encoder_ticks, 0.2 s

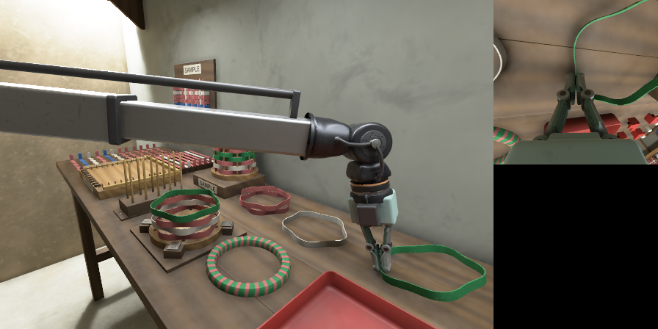R joints 43 85 291 291 -9 -72 -53, 824 -762 20, 6 -25 -97, 20 -94 26, 1. Torso joints 649. Base. Camera 364 -893 327, 65 71 -28, 74 -67 0
2535,3010,291,291,1947,1225,1443,1,649,0,0,2048

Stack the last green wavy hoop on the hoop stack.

2532,3019,288,288,1944,1210,1470,0,649,0,0,2048
